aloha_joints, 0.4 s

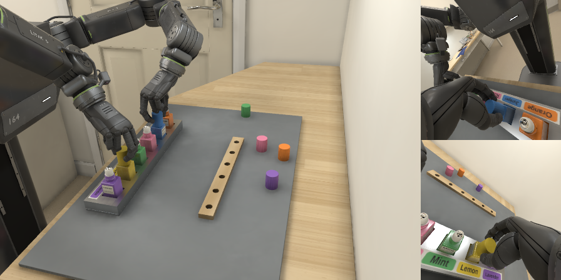R joints 139 23 -130 134 78 -66 123, 418 -92 94, -1 0 -100, 96 -28 -1, 24, tips 12 21 104, 21 57 105, 5 56 106, -8 34 48, -18 34 44. L joints 107 42 -106 104 136 -69 -73, 419 89 94, 1 1 -100, 56 83 1, 24, tips 14 -20 104, 20 -55 105, 5 -57 105, -8 -35 47, -19 -34 43. Torso joints 575. Base. Camera 786 -661 499, -25 83 -51, 96 27 -3
[1.874, 0.737, -1.844, 1.817, 2.379, -1.212, -1.275, 0.29, 0.014, -0.020, 0.104, 0.020, -0.055, 0.105, 0.005, -0.057, 0.105, -0.008, -0.035, 0.047, -0.019, -0.034, 0.043, 2.430, 0.408, -2.264, 2.347, 1.359, -1.154, 2.140, 0.30, 0.012, 0.021, 0.104, 0.021, 0.057, 0.105, 0.005, 0.056, 0.106, -0.008, 0.034, 0.048, -0.018, 0.034, 0.044, 0.575, 0.000, 0.000, 0.000]

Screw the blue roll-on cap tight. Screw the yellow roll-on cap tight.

[2.239, 0.852, -2.218, 2.198, 1.882, -0.601, -0.040, 0.43, 0.013, -0.016, 0.104, 0.020, -0.062, 0.105, 0.005, -0.064, 0.105, -0.008, -0.034, 0.052, -0.018, -0.034, 0.047, 2.277, 0.832, -2.210, 2.341, 1.332, -0.736, 0.914, 0.43, 0.012, 0.016, 0.104, 0.021, 0.063, 0.105, 0.005, 0.063, 0.106, -0.008, 0.034, 0.051, -0.018, 0.033, 0.046, 0.576, 0.000, 0.000, 0.000]
